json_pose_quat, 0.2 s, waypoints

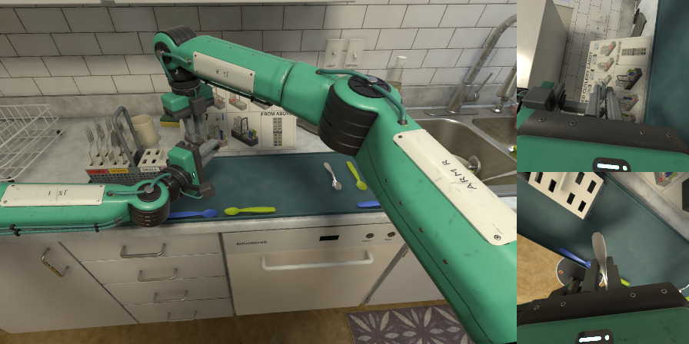R 677 127 1107, 0 -1 -100, 69 -72 1, 13. L 633 81 1101, 87 -50 0, 0 0 -100, 9. Base. Head -3 41. Camera 140 -3 1447, 75 -4 -66, -6 -100 0
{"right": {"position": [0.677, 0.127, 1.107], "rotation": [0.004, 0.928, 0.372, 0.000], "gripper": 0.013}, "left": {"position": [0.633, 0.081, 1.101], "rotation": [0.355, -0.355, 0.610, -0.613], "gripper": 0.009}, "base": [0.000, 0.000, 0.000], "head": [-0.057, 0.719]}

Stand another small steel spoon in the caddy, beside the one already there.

{"right": {"position": [0.676, 0.127, 1.107], "rotation": [0.004, 0.928, 0.372, -0.002], "gripper": 0.032}, "left": {"rotation": [0.356, -0.354, 0.610, -0.613], "gripper": 0.000}}
